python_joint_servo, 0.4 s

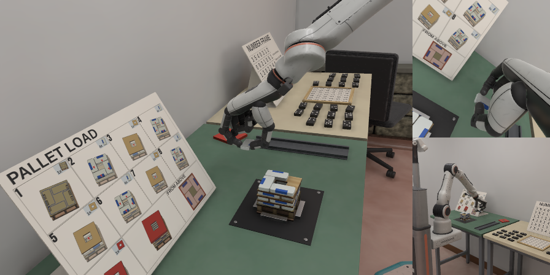R joints -16 17 111 -41 20 43, 670 152 90, 2 0 -100, 100 -1 2, 9, tips 25 44 154, 25 86 156, 9 64 89, -14 60 79, -31 60 72. Torso joints 479. Base. Camera 419 871 483, 41 -81 -42, -90 -42 -9
arm.servo_j([-0.272, 0.304, 1.944, -0.708, 0.343, 0.743])
arm.gripper.move(0.009)
arm.move_thumb(0.025, 0.044, 0.154)
arm.move_index(0.025, 0.086, 0.156)
arm.move_middle(0.009, 0.064, 0.089)
arm.move_ring(-0.014, 0.060, 0.079)
arm.move_little(-0.031, 0.060, 0.072)
torso.move(0.479)
base.move(0.000, 0.000, 0.000)

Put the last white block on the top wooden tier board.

arm.servo_j([-0.496, 0.136, 2.112, -0.903, 0.494, 1.028])
arm.gripper.move(0.000)
arm.move_thumb(0.025, 0.050, 0.153)
arm.move_index(0.026, 0.081, 0.154)
arm.move_little(-0.030, 0.059, 0.073)
